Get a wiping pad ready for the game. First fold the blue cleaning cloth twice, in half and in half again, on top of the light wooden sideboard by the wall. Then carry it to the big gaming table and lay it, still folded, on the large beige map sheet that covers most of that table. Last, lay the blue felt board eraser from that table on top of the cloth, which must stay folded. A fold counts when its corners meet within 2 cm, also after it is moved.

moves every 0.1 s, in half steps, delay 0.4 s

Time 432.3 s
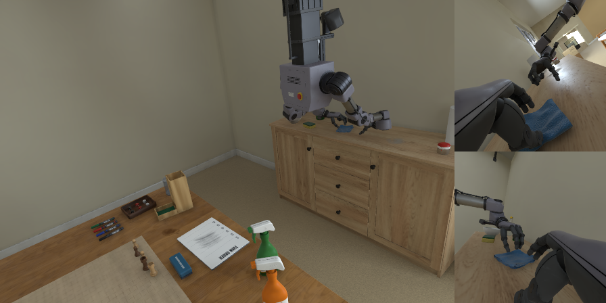C523 R716706762453571552514448584069t515505624i524589625m505589625r489540567l473538560e677652677 L696708799544586473428552546044t515482624i523423626m505424625r489460567l473462560e594662782

hold
hold
hold
L496502502502500502500
L492504503503500506500
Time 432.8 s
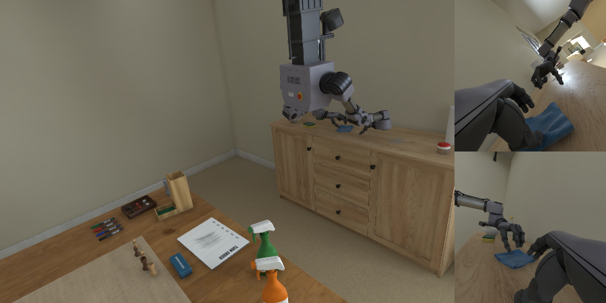C523 R716706762453571552514448584069t515505624i524589625m505589625r489540567l473538560e677652677 L697707799549582469431558544044t515482624i523423626m505424625r489460567l473462560e594662783

L489506507507500511500
L491506513509500515500
L496508522511500517500
L502512526510500519500
L508514525511500517500
L510514521509500515500
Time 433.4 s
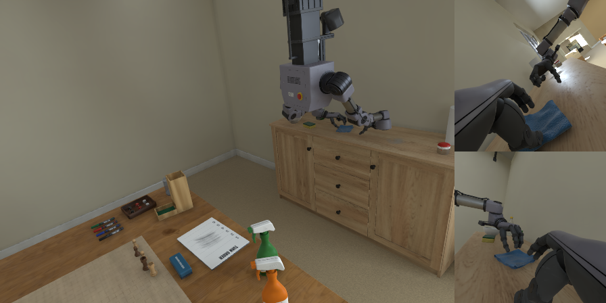C523 R716706762453571552514448584069t515505624i524589625m505589625r489540567l473538560e677652677 L695708800545584471429554545044t515482624i523423626m505424625r489460567l473462560e593662783

L509510513507500511500
L507504507505500506500
L504502502
hold
Lt499501500
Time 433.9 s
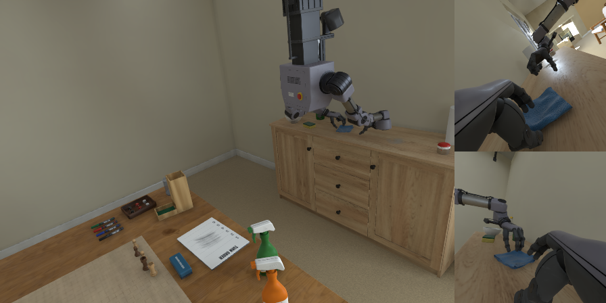C523 R716706762453571552514448584069t515505624i524589625m505589625r489540567l473538560e677652677 L695712806532593479422538549044t515482624i523423626m505424625r489460567l473462560e599661783

hold
L502502500
L508504499504500504500
L512504497507500511500t499502501
L515504493
L510504495
L504502496495500490500
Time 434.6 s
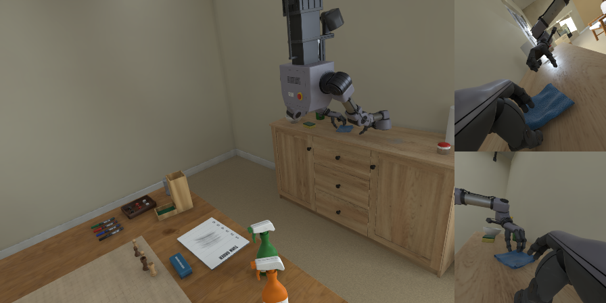C523 R716706762453571552514448584069t515505624i524589625m505589625r489540567l473538560e677652677 L696712807529594482421534550044t515482624i523423626m505424625r489460567l473462560e602661783

L502500496488500479500t499500500
L498496498482500472500
L498494500480500472500t500499499
L498492500482500474500
L500488502486500475500
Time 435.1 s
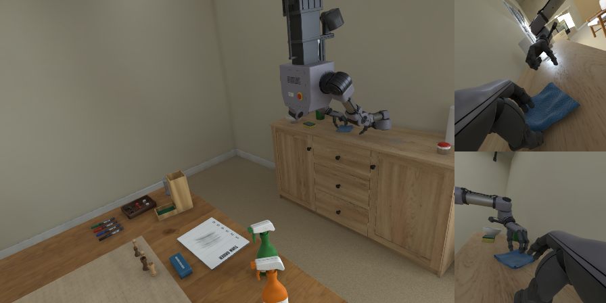C523 R716706762453571552514448584069t515505624i524589625m505589625r489540567l473538560e677652677 L699712807527595483420531551046t515484625i523423626m505424625r489460567l473462560e605661781

L500490500488500479500
L502494498489500485500
L502500496495500492500
L502506494
L499508490
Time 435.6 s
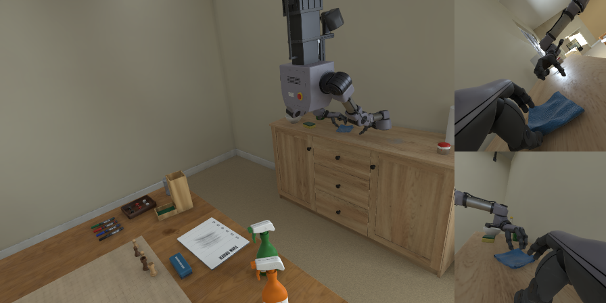C523 R716706762453571552514448584069t515505624i524589625m505589625r489540567l473538560e677652677 L699709806547583470430556545045t514483624i523423626m505424625r489460567l473462560e601659786

L499508490502500504500
hold
L500502498
hold
hold
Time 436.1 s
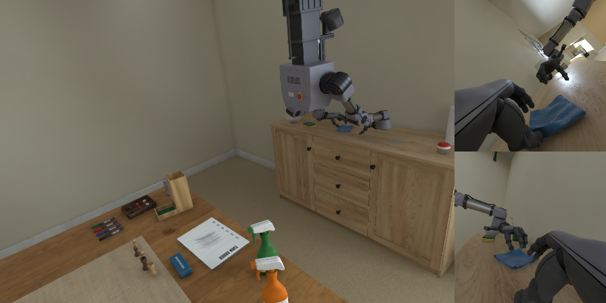C523 R716706762453571552514448584069t515505624i524589625m505589625r489540567l473538560e677652677 L700709804553578467434563542045t514483624i523423626m505424625r489460567l473462560e602659786

L500496500498500498500
L502490500498500496500
L504486498496500496500
L504486496496500496500
L504488496496500496500
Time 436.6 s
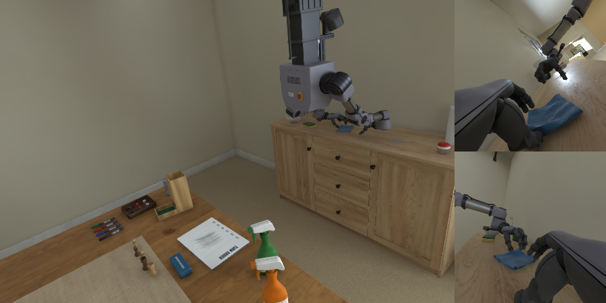C523 R716706762453571552514448584069t515505624i524589625m505589625r489540567l473538560e677652677 L700710804552579467433562542045t514483624i523423626m505424625r489460567l473462560e601659786

L504490494498500496500
L505496492
L503504488
L501512486
L499516486502500504500
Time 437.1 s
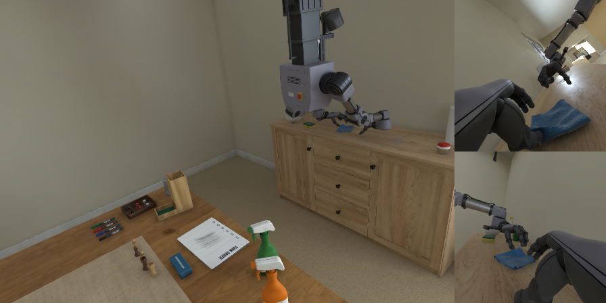C523 R716706762453571552514448584069t515505624i524589625m505589625r489540567l473538560e677652677 L701707803555576465436565540045t514483624i523423626m505424625r489460567l473462560e601659786

L499514488503500506500
L501510490505500508500
L500506494
Lt501500501
hold
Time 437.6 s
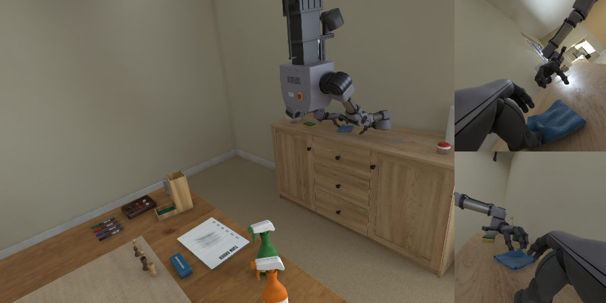C523 R716706762453571552514448584069t515505624i524589625m505589625r489540567l473538560e677652677 L701709800554577466435564541045t514483624i523423626m505424625r489460567l473462560e600660784

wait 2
L500498502498500496500
L501492506495500492500t501502500
L501488512495500494500
L501486514496500496500t500501500
L499486514496502496500
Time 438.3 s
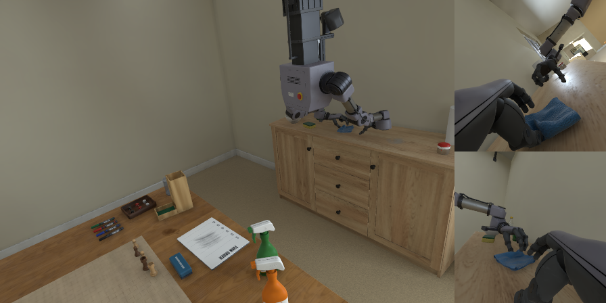C523 R716706762453571552514448584069t515505624i524589625m505589625r489540567l473538560e677652677 L701710799552579467433561542043t515481625i523423626m505424625r489460567l473462560e600661783

L497486510497502494500
L498488506499500494500
L498490502498500496500
L498488500496500496500
L500488500496500496500
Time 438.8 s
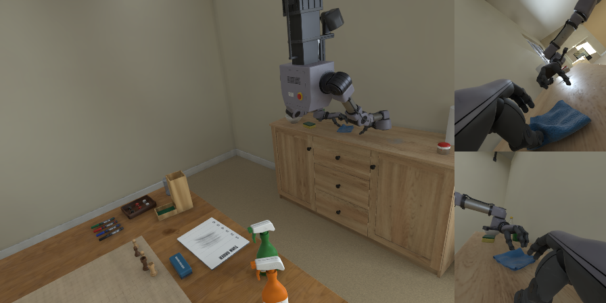C523 R716706762453571552514448584069t515505624i524589625m505589625r489540567l473538560e677652677 L701707801556575464437566540045t516483625i523423626m505424625r489460567l473462560e601659785

L502490496
L504492494
hold
hold
L500500500
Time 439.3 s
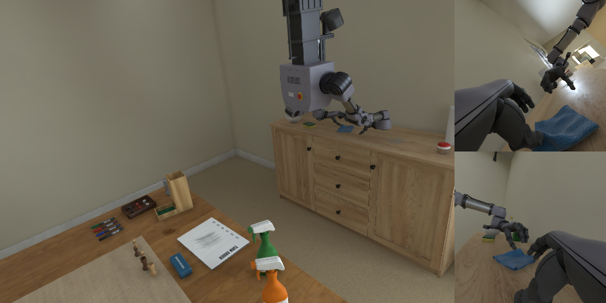C523 R716706762453571552514448584069t515505624i524589625m505589625r489540567l473538560e677652677 L701703802559571462440570539045t516483625i523423626m505424625r489460567l473462560e600659787

hold
L500500496502500502500
L501502488509498513500
L504504478516498525500
L504508474518500530500
L504512476518500528500
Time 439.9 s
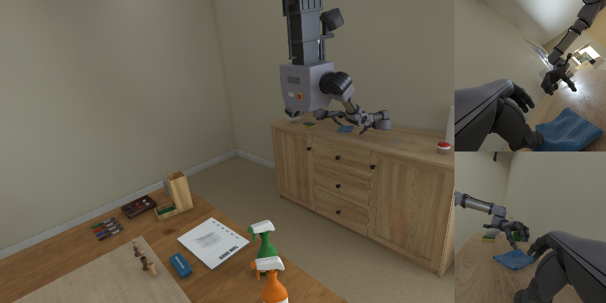C523 R716706762453571552514448584069t515505624i524589625m505589625r489540567l473538560e677652677 L701702801559571462440570539045t516483625i523423626m505424625r489460567l473462560e600659786

L501518482516500523500
L501522488514498519500
L502524494509500513500
L502522498503500506500
L500516500
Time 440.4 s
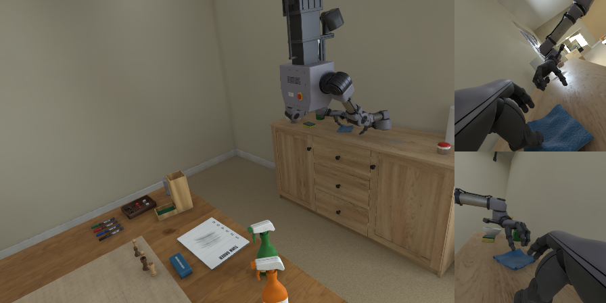C523 R716706762453571552514448584069t515505624i524589625m505589625r489540567l473538560e677652677 L702705797544585472428552546045t515483625i523423626m505424625r489460567l473462560e598663780

L498512502
L496508502
L494504503
L487502507500498500500t499501500
L481502508
